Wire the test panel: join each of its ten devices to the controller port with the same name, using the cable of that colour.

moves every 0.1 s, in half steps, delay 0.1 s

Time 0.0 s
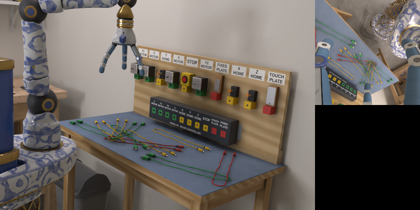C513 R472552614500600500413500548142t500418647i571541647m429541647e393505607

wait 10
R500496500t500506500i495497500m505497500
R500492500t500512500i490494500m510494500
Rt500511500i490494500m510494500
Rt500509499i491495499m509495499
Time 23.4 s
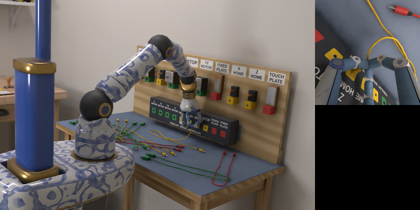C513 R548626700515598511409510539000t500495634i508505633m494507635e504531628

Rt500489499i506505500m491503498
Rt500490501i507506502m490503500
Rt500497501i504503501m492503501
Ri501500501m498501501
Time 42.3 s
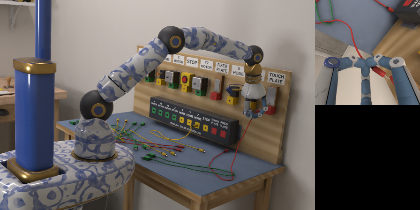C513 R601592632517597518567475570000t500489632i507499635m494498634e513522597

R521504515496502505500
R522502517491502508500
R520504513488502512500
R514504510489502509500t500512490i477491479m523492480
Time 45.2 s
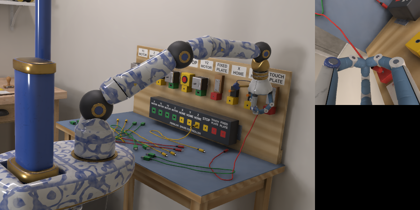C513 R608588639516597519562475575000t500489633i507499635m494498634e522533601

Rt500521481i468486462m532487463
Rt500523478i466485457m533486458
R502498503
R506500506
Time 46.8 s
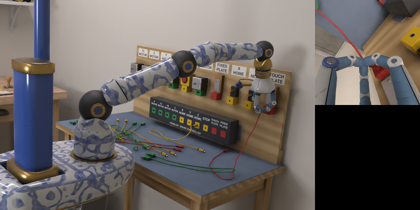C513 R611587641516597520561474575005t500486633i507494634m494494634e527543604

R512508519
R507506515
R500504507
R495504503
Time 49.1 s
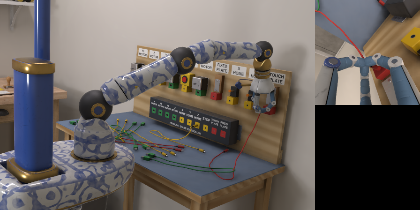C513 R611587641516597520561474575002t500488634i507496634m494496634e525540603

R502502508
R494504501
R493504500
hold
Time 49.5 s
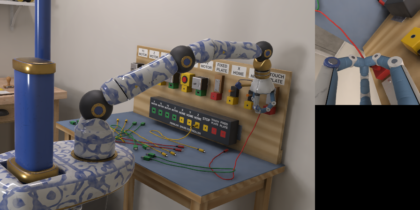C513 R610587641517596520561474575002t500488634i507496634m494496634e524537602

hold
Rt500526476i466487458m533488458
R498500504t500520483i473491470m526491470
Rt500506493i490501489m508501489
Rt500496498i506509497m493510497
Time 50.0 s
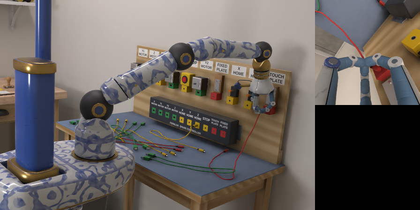C513 R610588641517596520561474575001t500489634i507497634m494496634e523535602

Rt500494499i508511499m491512499
Rt500493501i509512501m490510501
Rt500497501i506507502m492510502
Ri502502501m498503501
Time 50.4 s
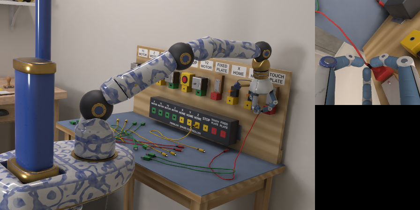C513 R610588641517596521561473575014t500484632i513506632m487506632e523535602

Ri499499500
Ri499499500m502499500
Rm502499500
Rm502499500
Rm502499500
hold
Rm503499499
hold
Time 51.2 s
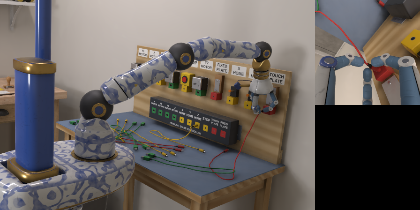C513 R610588641517596520561474575017t500483633i514508633m486508633e523535602

hold
R490492492
R478482480
R464476468m499500500
R453474458
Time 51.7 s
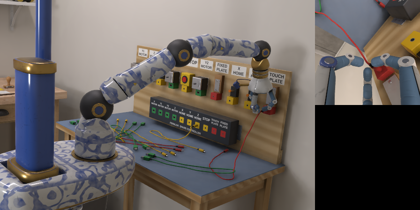C513 R608586639517596521561473575016t500483633i514508633m487508632e520531600

R439476443
R427480442498498501500
R421486478
R426492529497496502500
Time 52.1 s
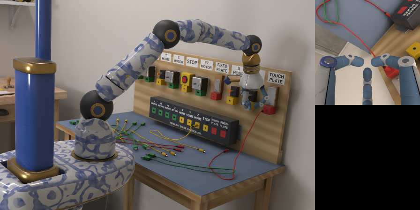C513 R595581629517596521560473575017t500483633i514508633m486508632e507515592

R446498573494496501500
R470500596496496500500
R481508606497496502500
R482520605497496502500
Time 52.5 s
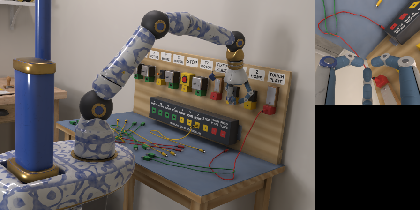C513 R584580638517597519558475577017t500483633i514508633m486508633e499510597

R486544591497494499500
R489568573497494499500
R493590542497496499500
R495604519497496499500
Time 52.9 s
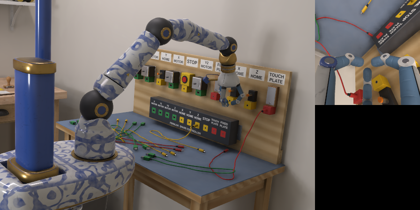C513 R580589661515597516555478580017t500483633i514508633m486508633e503517607

R499606506499496498500
R498600501499496498500
R499588498499496498500
R499574498499496498500
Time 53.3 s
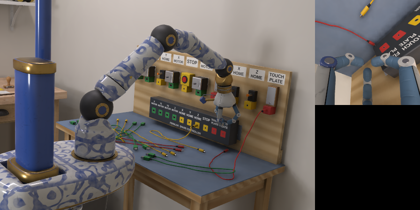C513 R580609663515598515553479582017t500483633i514508633m486508633e508522611

R499554498
R500538500
R500518500
hold
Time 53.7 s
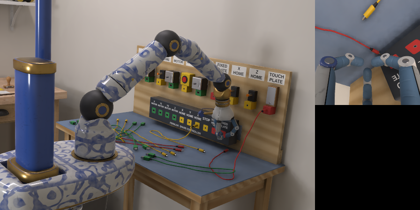C513 R580625663516598515551479583017t500483633i514508633m486508633e511526613

hold
R501510502
R503522505
R504534507
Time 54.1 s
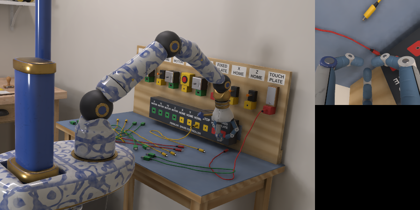C513 R580626663516598515551479583017t500483633i514508633m486508633e511527613

R504540507
R506546506
R506550506
R503546505500502500500
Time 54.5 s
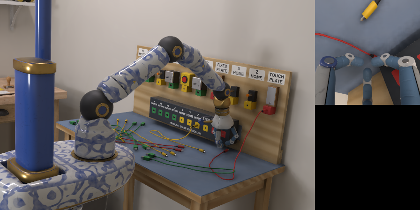C513 R581635665516598515551479583017t500483633i514508633m486508633e514532616

R502536503
R498526501
R500520500
hold
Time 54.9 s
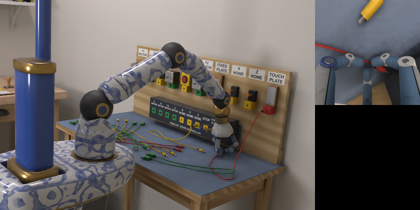C513 R582642665516598514552480583017t500484632i514508633m486508633e517537618

hold
Rt500498504
Rt500497504
Rt500497505
Rt500496505
R500508504
Rt500496505
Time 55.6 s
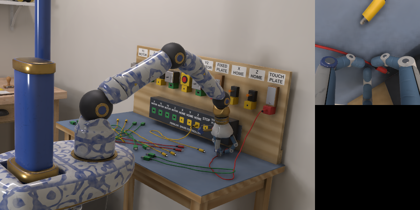C513 R582643665515598514552480583016t500485631i514508633m486508633e517537618

Rt500495505
Rt500495505
Rt500495505
R501510502t500499503i498499500m502499500
Rt500503502i496498500m504498500
Rt500503501i496497500m504498500
Rt500498501i496497500m504498500
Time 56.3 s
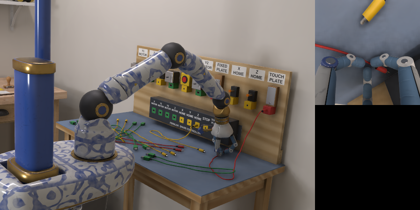C513 R581643665515598514552480583012t500487631i512507633m488507633e517537618

Ri496497500m504498500
Ri495498500m504497500
R499506503i495498500m504497500
Ri495498500m504497500
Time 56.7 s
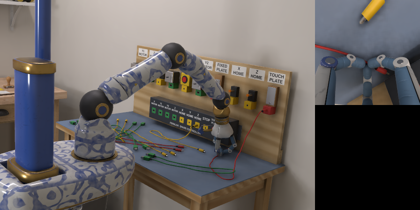C513 R582643665516598514552480583005t500486630i508504633m492504633e517537618

Ri495497500m505498500
Ri494497499m506497499
Ri497499498m507497498
Rt500501501i494497495m506498495
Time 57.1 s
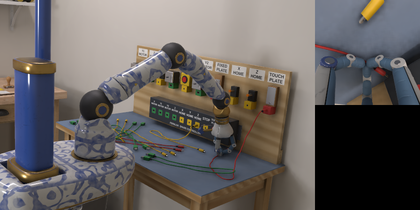C513 R582643666516598514552479583003t500486630i506503635m494502635e517537618

Rt500504499i490495492m509496492
Rt500506498i487494489m512494489
Rm512494490
hold
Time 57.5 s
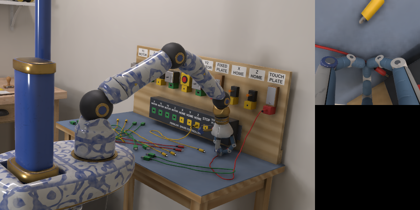C513 R582643666516598514552479583002t500487630i506503635m494502634e517537618

hold
hold
hold
hold
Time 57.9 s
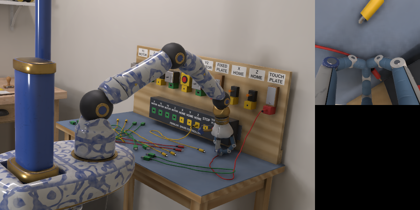C513 R582643666516598514552479583000t500489630i506502634m495500632e517537618

hold
hold
R497498499
R497490499
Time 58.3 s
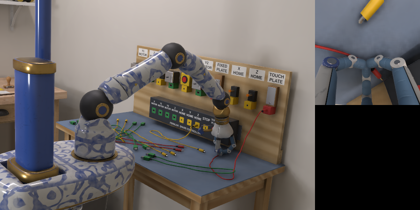C513 R582643666516598514552479583000t500489630i506502634m495500632e517537618

R491482494t500503499
R483478484i488495491
R468470471
R452466457i487495491m512497493
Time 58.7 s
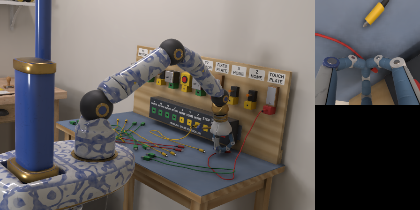C513 R580640664516598514552479583000t500489630i506501634m495499632e515534616

R446460451t500504498
R451460455
R462464465
R475472475
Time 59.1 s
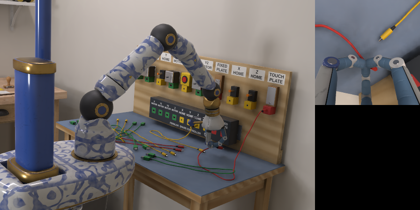C513 R568631654516598515552479583000t500489631i505500634m495499633e507521609

R488484488t500505497i487495490
R497494495
hold
Rm513497491
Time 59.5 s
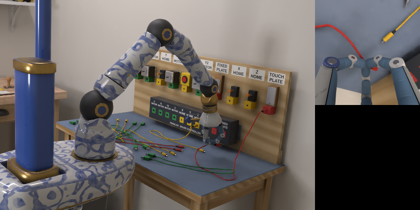C513 R566628651516598515552479583000t500489631i505500634m495499633e504517607

hold
hold
R495494510
R488488522
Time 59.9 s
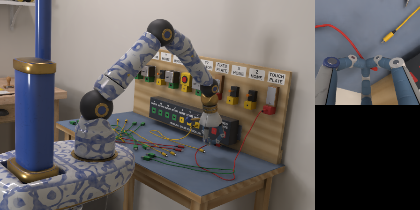C513 R566628652516598514552479583000t500489631i505500634m495499633e504517607

R482484535498500501500
R478482544
R476482557499504506500
R477482566500504507500
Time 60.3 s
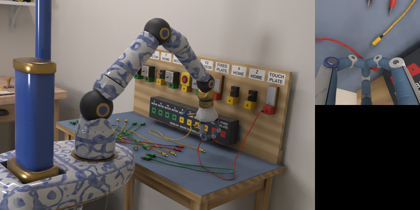C513 R562625660515598514553481583000t500489631i505500634m495499633e501516610

R485490563500504507500
R493496554499506506500
R497502542499506506500
R499502529499504506500
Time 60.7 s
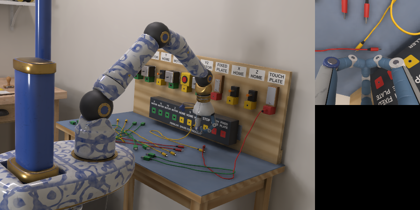C513 R559623673510599512557484581000t500489631i505500634m495499633e501520617

R501502513i489496491m511498492
R502500503
hold
Rt500501499i494499495m506500496
R499500498500498500500t500499500i496500496m504501497
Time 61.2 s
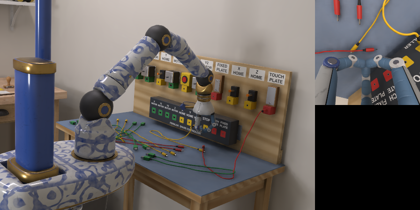C513 R559623675509599511558486580000t500489631i505500634m494499633e502522619

R502500499498482501500t500498500i500502497m500502498
R505502497495466503500t500496501i506505498m494506499
R507504496493454504500t500496501i509506499m491507500
R507504496490444504500m491507500
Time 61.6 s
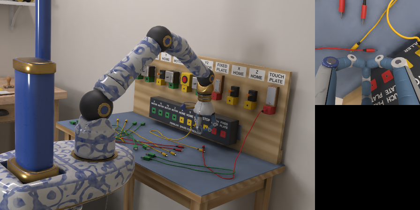C513 R559623675507599511551487585001t500487631i507502633m493501632e504523619

R507502496490440504500t500498501m494504501
R507502496489440502500i502502501m498502501
R507504496491444501500
R507504496493450500500
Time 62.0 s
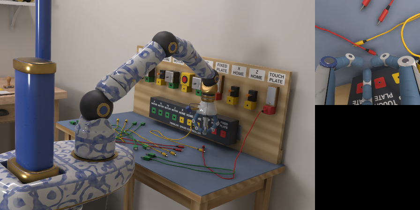C513 R561624674500600504507495600018t500483633i515508632m485508632e509528619

R509506492496466500500m501500500
R508506490497484499500
R506504494
hold
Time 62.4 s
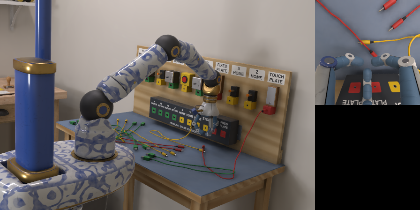C513 R562625672500600501481499598018t500483633i515508633m485508633e511530618

R502500499500500500500
hold
R499500498
R498506492500508500500
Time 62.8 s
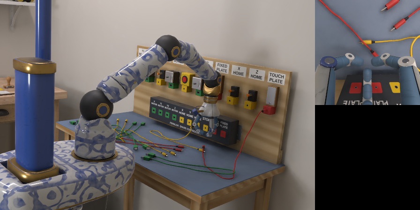C513 R563626672500600500480500598018t500483633i515508633m485508633e511531618

R495514484500516500500
R494522478500520500500
R491526475500524500500
R489530467500526500500
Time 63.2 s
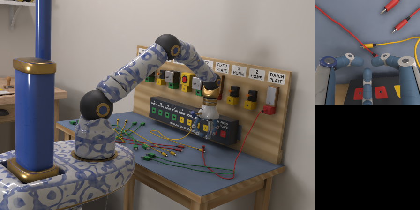C513 R562629669500600501490499599018t500483633i515508633m485508633e511529618

R489534462500526500500
R491538466500522500500
R492540472500516500500
R494538483500510500500
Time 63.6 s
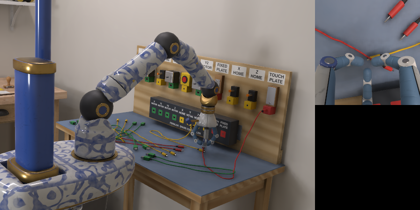C513 R560636662500600501508499600018t500483633i515508633m485508633e511528616

R496532490
R500524496
R499518498
R499510498
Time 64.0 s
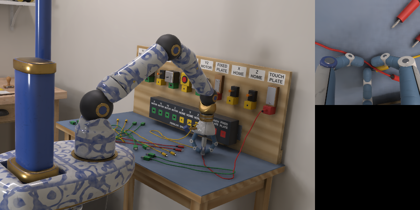C513 R559643659500600501513499599017t500483633i515508633m485508633e512530616

hold
hold
Rt500500502i497499500m503499500
Rt500502502i495497500m505498500
Rm505497500
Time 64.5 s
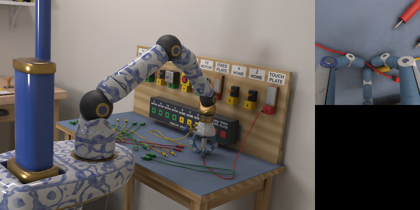C513 R559644659500600500513499599016t500485631i514508633m486508633e512530617

Rt500497502i495497500m505497500
Ri495497500m505497500
Ri495497500m505497500
Ri495497500m505497500
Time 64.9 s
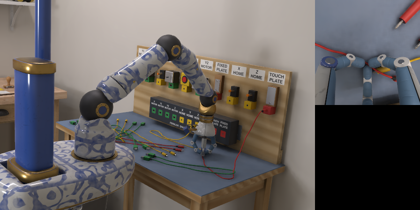C513 R559644659500600500513499599007t500485631i509505633m492505633e512530617

Ri494497499m506497499
Rt500499501i497500498m502499498
Rt500503499i494498495m506498495
Rt500506498i490496493m510496493
